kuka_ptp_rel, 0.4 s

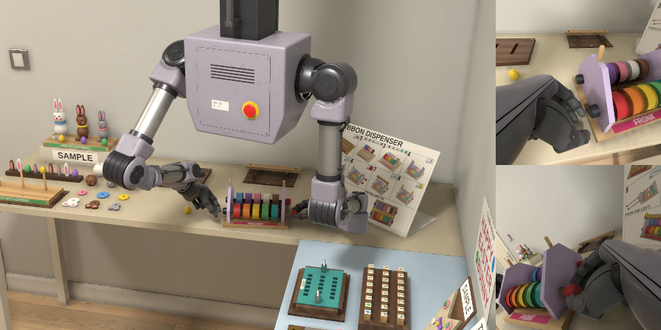R joints -9 2 82 88 -70 -37, 324 -22 847, -28 89 -35, 91 37 21, 15, tips 15 28 124, 21 58 126, 5 58 126, -12 43 55, -28 40 51. L joints -48 9 122 27 -34 28, 207 227 846, 8 -59 -81, -92 -36 17, 20, tips 15 -29 124, 22 -65 126, 5 -64 125, -11 -40 66, -27 -38 59. Torso joints 578. Base. Camera -1440 -724 1849, 82 41 -40, 45 -89 0

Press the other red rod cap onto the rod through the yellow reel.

R: GRIP(0.5)
L: PTP_REL {A1 -0.23, A2 0.47, A3 -0.02, A4 0.19, A5 0.35, A6 0.23}
L: GRIP(19.8)
